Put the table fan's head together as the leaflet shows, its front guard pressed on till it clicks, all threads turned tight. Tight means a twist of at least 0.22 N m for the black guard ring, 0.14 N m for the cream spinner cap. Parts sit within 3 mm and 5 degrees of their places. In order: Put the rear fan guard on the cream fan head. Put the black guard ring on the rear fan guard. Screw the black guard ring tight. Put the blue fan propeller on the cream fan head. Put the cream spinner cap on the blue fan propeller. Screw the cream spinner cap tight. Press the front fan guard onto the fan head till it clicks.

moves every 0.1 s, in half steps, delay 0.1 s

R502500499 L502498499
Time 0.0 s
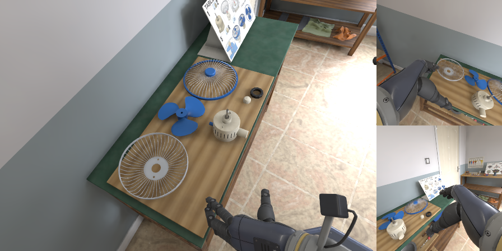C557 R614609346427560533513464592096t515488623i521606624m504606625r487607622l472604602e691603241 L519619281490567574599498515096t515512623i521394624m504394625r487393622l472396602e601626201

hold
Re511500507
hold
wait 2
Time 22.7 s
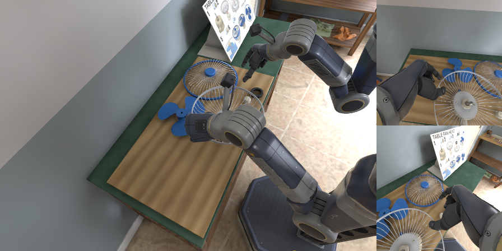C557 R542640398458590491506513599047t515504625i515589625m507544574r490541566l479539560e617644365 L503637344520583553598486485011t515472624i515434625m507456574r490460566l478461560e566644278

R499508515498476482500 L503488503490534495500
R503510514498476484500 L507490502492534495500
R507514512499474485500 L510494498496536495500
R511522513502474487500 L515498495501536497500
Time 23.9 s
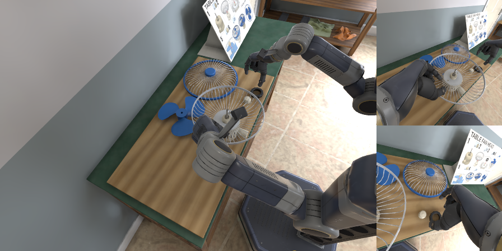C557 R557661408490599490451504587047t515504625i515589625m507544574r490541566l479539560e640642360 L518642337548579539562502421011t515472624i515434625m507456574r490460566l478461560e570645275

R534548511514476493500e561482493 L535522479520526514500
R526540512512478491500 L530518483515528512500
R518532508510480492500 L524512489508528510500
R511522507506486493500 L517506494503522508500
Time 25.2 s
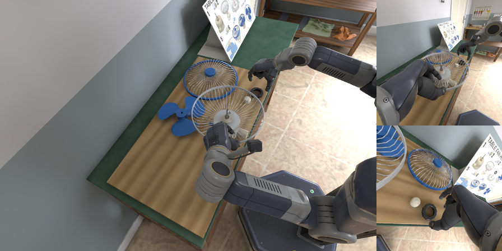C557 R563673412501600500434501575047t515504625i515589625m507544574r490541566l479539560e649639359 L525647333549580534536517408011t515472624i515434625m507456574r490460566l478461560e574645274

L501500497
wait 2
Ri500501501
Rt500496500i502505501m499501511
Rt500490500i505509501m498512533
Rt500486499i506511500m499541548
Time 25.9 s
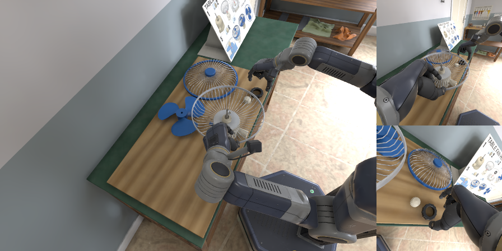C557 R563673412501600500434501575054t515500625i517594626m506544587r490541566l479539560e649639359 L525647333549580535537517408011t515472624i515434625m507456574r490460566l478461560e574645274

Rt500487498i506511498m500555539
Ri504507498m502550518
Rt500497499m502528502
Rm501512499
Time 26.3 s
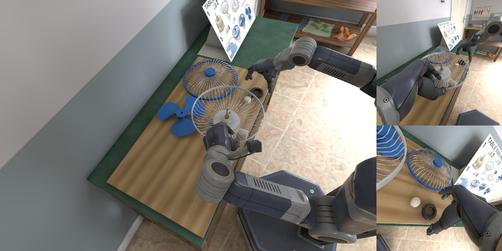C557 R563673412501600500434501575096t515488623i523605624m506602626r490541566l479539560e649639359 L525647333549580535537517408011t515472624i515434625m507456574r490460566l478461560e574645274

hold
hold
R502516499t500506501i500496501m500497500 L502512499
R502534499t500516501i500485501m500489500 L501524497
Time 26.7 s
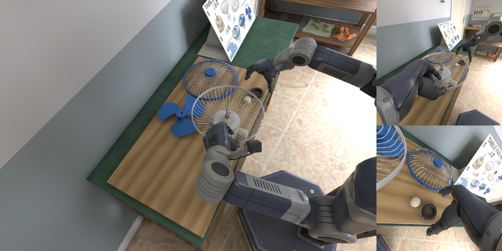C557 R563674412501600500434501575096t515489623i524605624m507606625r490541566l479539560e649639359 L525648333549580535537517408011t515472624i515434625m507456574r490460566l478461560e574645273

R502542499t500515501i500484501m500488500 L501528497
R501542497501500502500t500506500m500488500 L499528498
R501536497t500503500m500495500 L501524497
R504524499m500495500 L501518497500502500500
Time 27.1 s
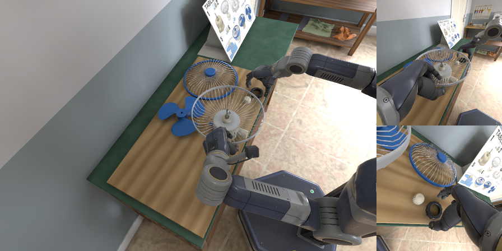C557 R563683411500600500434500575074t515502624i524589625m506592625r490541566l479539560e651638359 L525654333549580535536517408011t515472624i515434625m507456574r490460566l478461560e576644272

R504512501
R502502499
hold
hold
Rt500505500i500495500m500496500 Lt500496500i500504500
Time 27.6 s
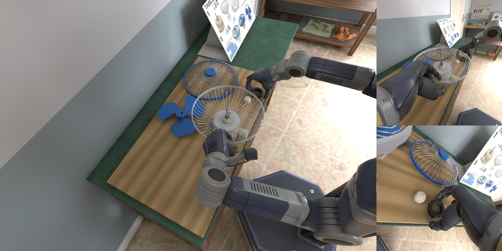C557 R563685411500600500434500575071t515504624i524589625m506589625r490541566l479539560e652638359 L525655333550580534536517408011t515472624i515434625m507456574r490460566l478461560e576644273

Rt500513500i500487500m500488500 Lt500495500i500505500
Rm500488500 L502500499i500505500
Rt500502500i500499500m500499500 Lt500496500i501505500
Rt500506500i500498500m500499500r500500499l500500499 Lt500496500i501505500
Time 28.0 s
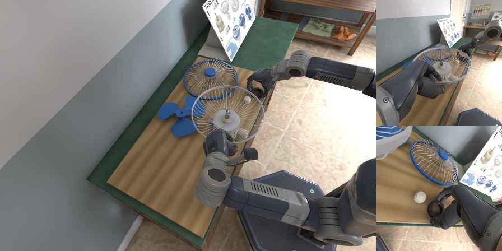C557 R563685411500600500434500575052t515513624i524579625m506580625r490541566l479539560e652638359 L525655333550580534536517408004t515467624i516440626m507456574r490460566l478461560e576644273

Rt501512499i499496500m500497499r500500497l500500497 Lt500496500i501505500
Rt501517498i499492499m500492498 Lt499496500i500505500
Rt501514498i499492499r500500497 Lt499496500i500505500
Rt501515498i500490499m500491499r500500497l501501498 Lt500496500i501505500
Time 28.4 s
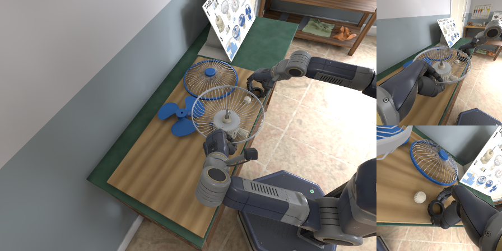C557 R563685411500600500434500575049t515516624i523579625m506580625r490540563l479540557e652638359 L525655333550580534536517408000t515463624i516445626m507456574r490460566l478461560e576644273

Rm500491499l501501498 Lt500499500i500503500
Rr500500497l501501498 Lt501494498i501507497m500500499r500500499l501500499
Rt500516497r500500497l500500498 Lt501488495i502513494m500500497r500500497l501500497
R502496499 Lt502484493i503515493
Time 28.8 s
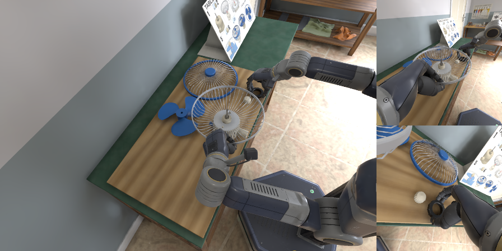C557 R563685411500600500434500575049t515515624i524578625m507579625r490541560l479541554e652638359 L525655333550580534536517408000t515463625i517449625m507456573r491460565l479461559e576644273

R499478498500494500500r500501497l500500498 Lt502483493i502512494m500500497r500500497
R498456494502488499500 Lm500500497r500500497l500500498
R495436481509486497500 Lt502484494m500500497l501500498
R490422465517484494500t501516498r500501499l500501498 Lm500500497r499500497l501499498
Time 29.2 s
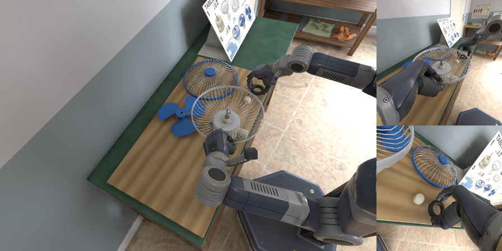C557 R563676410501600503428499570048t515515624i524577625m507579625r490541557l479541552e652638359 L525655333550580534536517408000t515460623i517448625m507456569r491460561l479461555e576644273

R484414455522488490500 Li503514494m500500497r499500497l500499498
R481410449526492489500
R478408446525490487500r500501499 Lt502487495m500500497r500499497l500500498
R473410444522488484500
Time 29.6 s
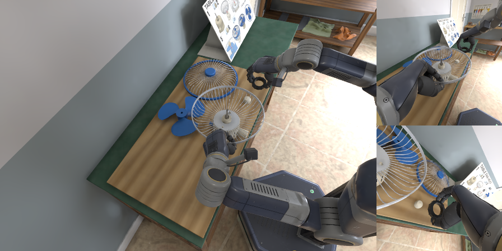C557 R559656400508597522422493562048t515515624i524577625m507579626r490542556l478542551e645641364 L525655333550580534536517408000t516460623i519448625m507456566r490460558l479460553e576644273

R465424438515482484500 Lm500500497l500499498
R457440435507474485500
R454462438499468485500 Lm500499498r500499499
R456480444492464490500
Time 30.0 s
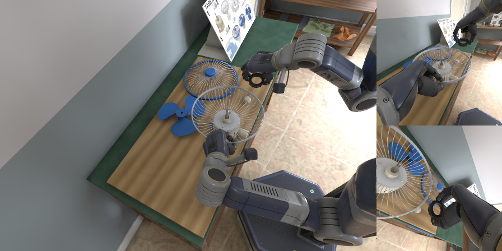C557 R550643387514594530412498547048t515515624i524577625m507579626r490543556l478542551e624645366 L525655333550580534536517408000t516460623i519448625m507456563r490459557l478459551e576644273

R458490449487464494500
R458496456486466497500 Lr499498499
R463498462485466499500
R464498466485466499500
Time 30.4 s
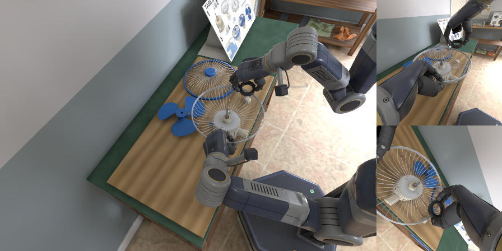C557 R540642377510597524402505521048t515515624i524577625m507579626r490543556l478542551e615644365 L525655333550580534536517408000t516460623i519448625m507455563r490457556l478459551e576644272

R466496470485466499500
R468496471484466502500t502516498i498493499
R468498471484466502500 Lt502487496
R468498471484466502500
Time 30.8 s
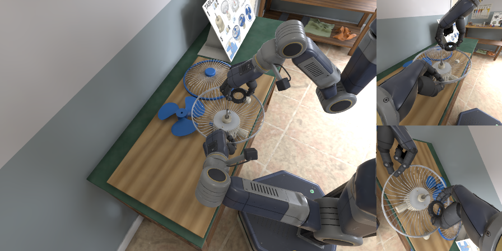C557 R532642370505599515400506494048t515515624i524577625m506579625r490543556l478542551e608643365 L525655333550580534536517408000t516460623i519448625m507455563r490457556l478459551e576644272

R471498474484466504500
R475502479484466504500
R480520486486466503500
R485536493488466502500
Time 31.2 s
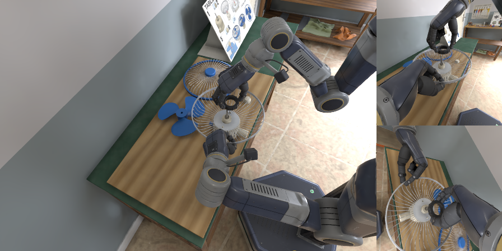C557 R525643365501600504406503467048t516515624i524578625m506579626r490543556l478542551e604642366 L525655332550580534536517408000t516460624i519448625m507455563r489457556l478459551e576644272

R494546496491470503500
R500546500494478502500
R503538501498484501500
R503528501500488500500
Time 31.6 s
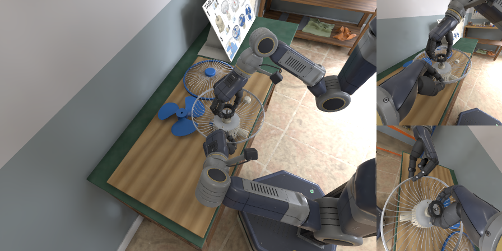C557 R524653364500600500413500450048t516515624i524578625m506579626r490543556l478542551e608643366 L525655333550580534536517408000t516460624i519448625m507455563r490457556l478459551e576644272

Lt503487495
R504504499
hold
R502498499
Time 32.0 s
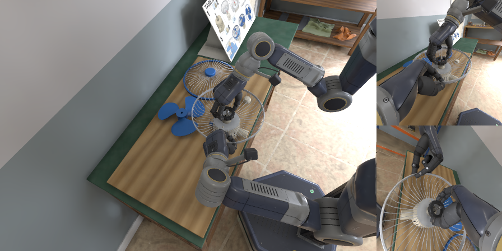C557 R524655364500600500415500448048t516515624i524578625m506579626r490543556l478542551e608643366 L525655333550580534536517408000t517460624i519448625m507455563r490457556l478459551e576644272

R502498499
R504502499
R503508497
R503510497
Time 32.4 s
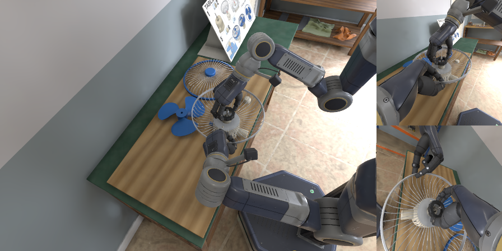C557 R524656364500600500415500448048t516515624i524578625m506579626r490543556l478542551e609643366 L525655333550580534536517408000t517460624i520448625m507455563r490457556l478459551e576644272

R502510499
R502510499
R502510499t500516497
R502510499
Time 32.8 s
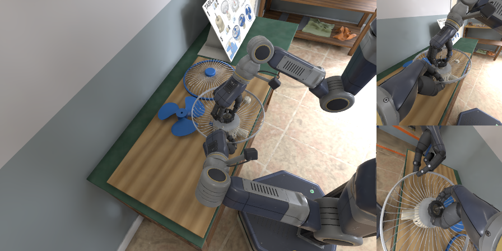C557 R524659364500600500415500448048t516515624i524578625m506579626r490543556l478542551e610644366 L525655333550580534536517408000t517460624i520448625m507455563r490457556l478459551e576644272

R502510499
R502508499
R502508499
hold
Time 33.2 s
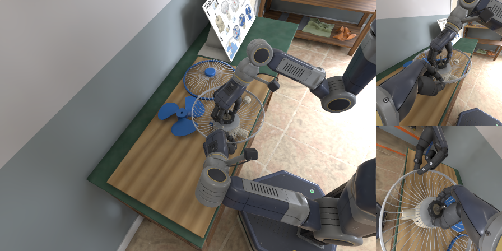C557 R525661364501600500415500448048t515515624i524577625m506579625r490543556l478542551e612644366 L525655333550580534536517408000t517460624i520448625m507455563r490457556l478459551e576644272

hold
R502502499501510502500
R503502501500522500500
R502502499500542500500
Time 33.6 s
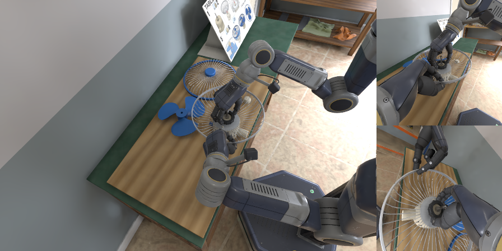C557 R525661364500600500411500455048t515515624i524577625m506579625r490543556l478542551e614644366 L525655333550580534536517408000t517460624i520448625m507455563r490457556l478459551e576644272

R502502499500562500500
R503502501502580499500
R503504501501592497500
R503504501499598498500
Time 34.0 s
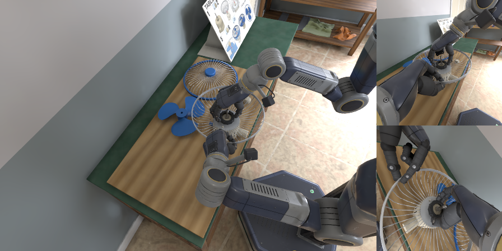C557 R524661363500600500401500511048t515516624i524578625m506579625r490543556l478542551e619645365 L525655332550580534536517408000t517460624i520448625m507455563r490457556l478459551e576644272

R503504501500602500500
R503504501502604499500
R503504501501602497500e432492472 Lt504487495i500515493
R503502501501584497500
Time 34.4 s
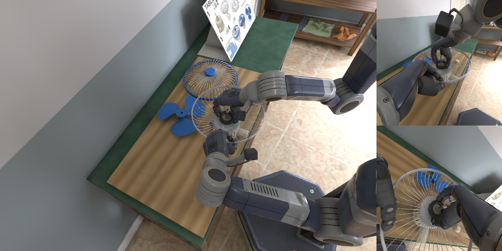C557 R524661364499600500436499577048t515515624i524578625m507579625r490543556l478542551e610644362 L525655332550580534536517408000t517460624i519448625m507455563r490457556l478459551e576644272

R504502501499560498500
R504502501499532498500
R504502501499512498500
hold
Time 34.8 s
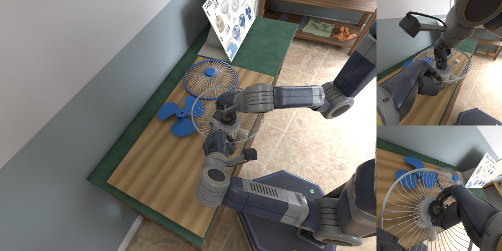C557 R524661364499600501460499592048t515516624i524578625m506579625r490543556l478542551e604642359 L525655332550580534536517408000t518460624i519448625m507455563r490457556l478459551e576645273

hold
R507502502499498498500t501512499i499494500m500494499
R507504502499494498500t500505500i500498500m500497500
R509504501499490498500t499499500i500501500m500501500
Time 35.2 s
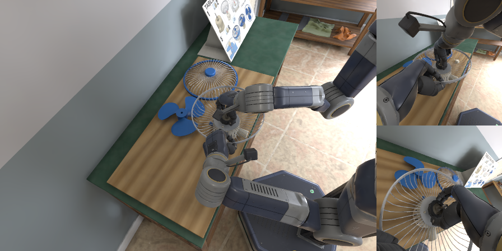C557 R524661364499600501459499591049t516515624i524578626m506579625r490543556l478542551e604642359 L525655332550580534536517408000t518460624i519448625m507455563r490457556l478459551e576645272

R509504501499480496500t499498500i500502500m500502500
R507504502499460496500t498497500i500503500m500503500
R504502501497440499500t499496500i500503500m500504500
R504500499498420501500t499495500i500504500m500504500r500498503l500499501
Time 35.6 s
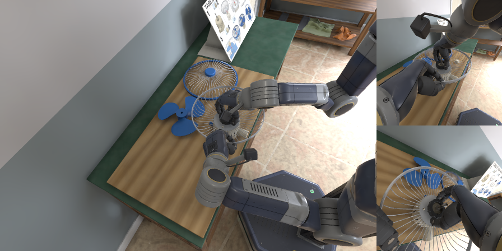C557 R525662364501600500434501575055t515512624i524582626m507583625r490543556l478542551e610644362 L525655332550580534536517408000t518460624i519448625m507455563r490457556l478459551e576645272

R504498499498406501500t500496500r500498506l501498505
R504498501501402502500t500498500m500501500r500498506l500499504
R503498501501402502500r500500503l501499506
R500498500499402503500r500500502
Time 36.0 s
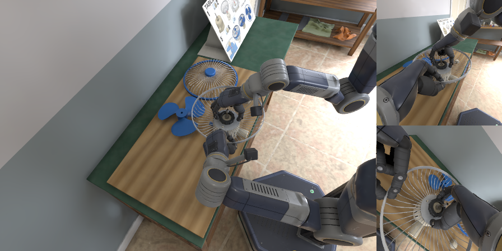C557 R525662364502600501401502512062t515509624i524585626m506585625r490540562l478540555e619645365 L525655333550580534536517408000t518460624i519448625m507455563r490457556l478459551e576645273

R500498500499402503500r500500502l501499504
R503498501498402501500r500499503l500500502
R503498501498402501500r500500502
R500498500499402503500r500500502l500500501
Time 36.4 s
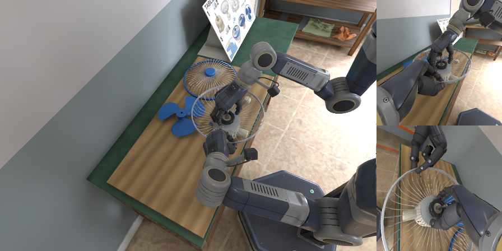C557 R525662364500600501419501441062t515509624i524585626m507585625r490540565l479539559e611644366 L525655333550580534536517408000t518460624i519448625m507455563r490457556l478459551e576645273

R502498499500400500500
R503498501500400500500
R503498501500406500500
R503498501500422500500e436472517
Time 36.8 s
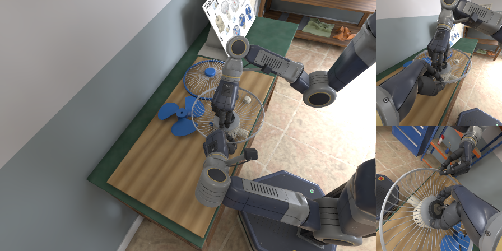C557 R525662364499600501481500402062t515509624i524585626m507585625r490540566l479539560e594639372 L525655333550580534536517408000t518460624i519448625m507455563r490457556l478459551e576645272

R503498501500438500500
R501498497500446500500e466476542
R502498499501446502500e474472574
R503500503500442500500e470462581
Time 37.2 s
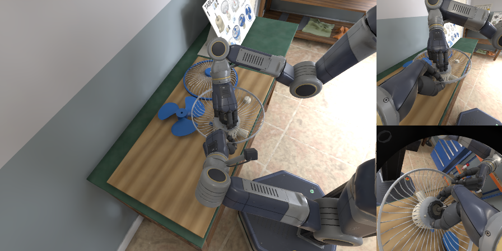C557 R525661364499600500526501404062t515509624i524585626m507585625r490540566l479539560e585633381 L525655332550580534536517408000t518460624i519448625m507455563r490457556l478459551e576644272

R503500501500438500500e462452576
R503500501500438500500e459446562
R503500501500446500500e463450543
R503500501500460500500e470460528
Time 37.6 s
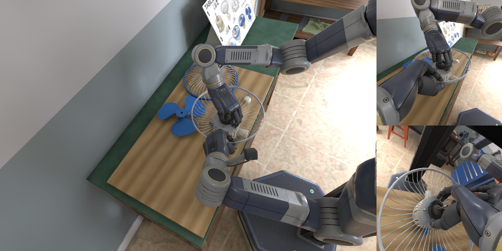C557 R525662364499600500566501425062t515509624i524585626m507585625r490540566l479539560e577623394 L525655333550580534536517408000t518460624i519448625m507455563r490457556l478459551e576644272

hold
R504498499500496500500
hold
hold
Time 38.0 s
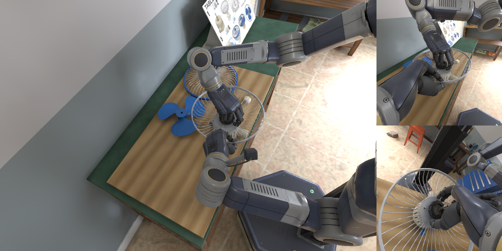C557 R525662364499600500573501431062t515509624i524585626m507585625r490540566l479539560e576620396 L525655333550580534536517408000t518460624i519448625m507455563r490457556l478459551e576644272

hold
R501498497500502500500t500503500i500498500m500497500
R499498498499504498500t500505500i500490500m500495500e496492508
R499498498499504498500t500505500i500494500m500495500e496490512
R499498498500506500500t500505500i500495500m500495500e498492511
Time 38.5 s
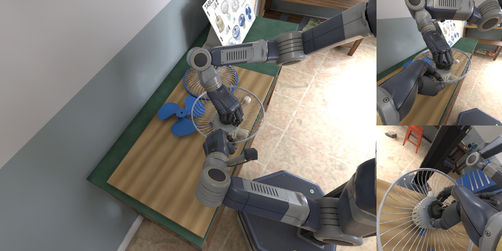C557 R525661364500600500571500430053t515512624i524578626m506581626r490540566l479539560e575619397 L525655333550580534536517408000t518460624i519448625m507455563r490457556l478459551e576645272

R501498497500512500500t500499500m500495500e505494513
R502496499500524500500t500503500i499497500m500499500
R502498499500546500500t501510499i499494499m500497499r500500498l500500498
R502500499500568500500t501517498i499492499m500495498r500500497
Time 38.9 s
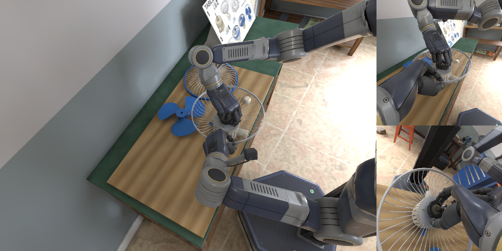C557 R524661364500600500555500416051t514512624i524577626m506578625r490540565l479539559e579621399 L525655333550580534536517408000t518460624i519448625m507455563r489457556l478459551e576644272

R504500499500582500500t502517498m500494498l501500497
R504500499500592500500t502518498i499491499m500493499r500500497l501501497
R504500499500596500500r500500497
R504500499500596500500t504517498i499491499l500500498
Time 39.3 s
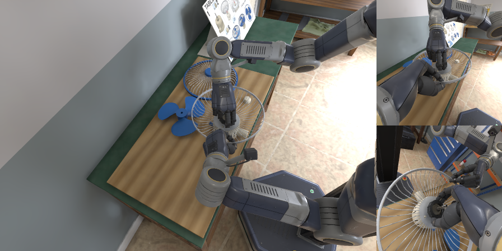C557 R524661364500600500490500401049t513514624i524577626m507577625r491540561l479540556e595633396 L525655333550580534536517408000t518460624i519448625m507455563r490457556l478459551e576644272

R504500499500596500500r500500497l500500498
R504500499500596500500
R506500498502594499500i499490498r499501497l500501498
R505502496502594499500
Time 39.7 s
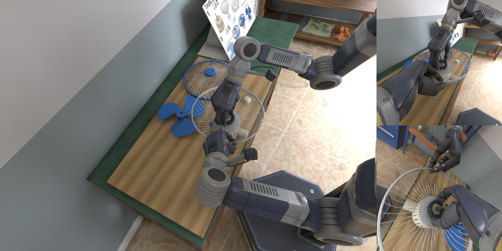C557 R524661364500600500426500433049t513514624i524577626m507578625r490540559l479540554e611642383 L525655333550580534536517408000t518460624i519448625m507455563r490457556l478459551e576644272

R503502497500596500500
R503502497500596500500t505517498m499492498r500501498l500501498
R503502497502596499500
R505502496501596497500
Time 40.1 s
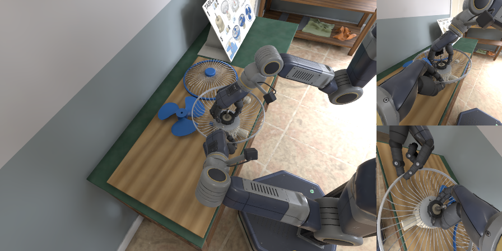C557 R524661364500600499400500501049t515514624i524577625m506577625r490541556l478541551e620644372 L525655333550580534536517408000t518460624i519448625m507455563r490457556l478459551e576644272

R505502496501596497500r500502499
R502502495502594499500e445492529 Lt502487495
R502502495502594499500
R503502497501592497500
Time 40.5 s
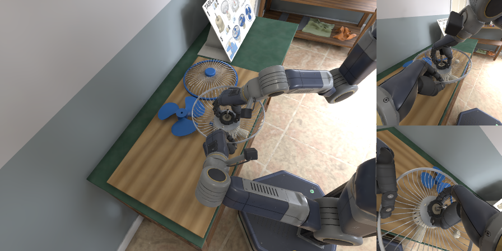C557 R524661364499600499426500567048t515514624i524578625m506577625r490543556l478542551e610643376 L525655333550580534536517408000t517460624i519448625m507455563r490457556l478459551e576644272

R502500495501576497500t502516498
R502500495503554497500
R502500495501526497500
hold
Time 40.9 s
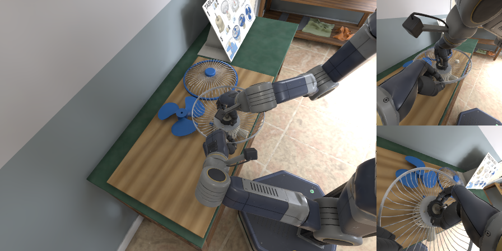C557 R524661364500600500460500592048t515514624i524578625m506578625r490543555l478542551e598640376 L525655333550580534536517408000t517460624i519448625m507455563r490457556l478459551e576644272

R503500497502500499500
hold
hold
R502500495499498498500t501512499i499492499m500495499
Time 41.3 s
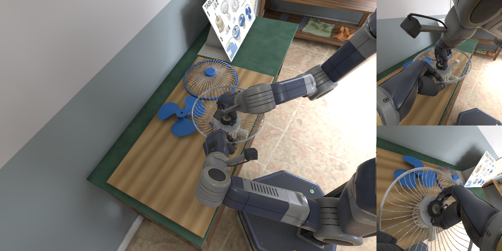C557 R524661364499600500461499592048t515514624i524578625m506578625r490543555l478542551e598640376 L525655333550580534536517408000t517460624i519448625m507455563r490457556l478459551e576644272

R502500495499494498500t501504500i500497500m500498500
R502500495499488498500t500499500i500501500m500501500
R502500495499478498500t500498500i500502500m500502500
R502502495501458497500t500496500i500503500m500503500
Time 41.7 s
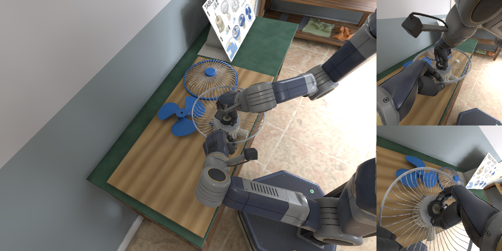C557 R524661364500600499453501588052t515513625i524580625m505580625r490543555l478542551e599640377 L525655333550580534536517408000t517460624i519448625m507455563r490457556l478459551e576644272

R501502497502438499500t500495500i500503500m500503500
R504500499500420500500i500504500m501505500r500498504l500500503
R504500499500406500500l500499503
R502500499500402500500m501502500r500498507l501498506
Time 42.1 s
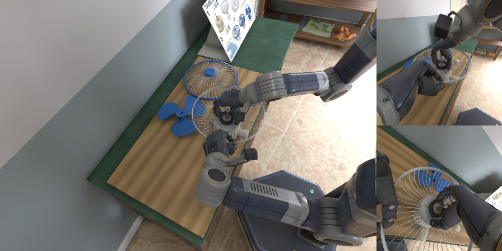C557 R525662363502600500412501547061t515509625i524584625m506585625r490541558l478541553e614644375 L525655333550580534536517408000t517460624i519448625m507455563r490457556l478459551e576644272

R502498499499402503500r500500504l500499503
R503498501499402503500r500500503l500500503
R503498501501402502500r500500502l500500502
R501498502500402500500
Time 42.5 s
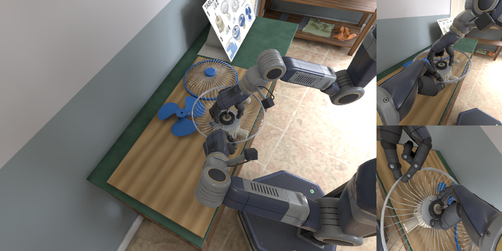C557 R525662363500600501403501475062t515508625i524585625m507585625r490541563l478540557e618644375 L525655332550580534536517408000t517460624i519448625m507455563r490457556l478459551e576644272

R502500499498402501500r500500502e453484568
R502500499498400501500r500500502l500500501
R503500503499400498500 Lt504486495
R504498501499402498500r500499501
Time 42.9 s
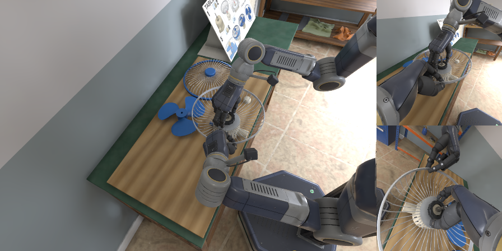C557 R524662363499600501447501415062t515508625i524585625m507585625r490541565l478540559e606639390 L525655333550580534536517408000t517460624i519448625m507455563r489457556l478459551e576645273

R503498501499402498500l501499501
R502498499500400500500
R502498499500402500500
R502498499500402500500
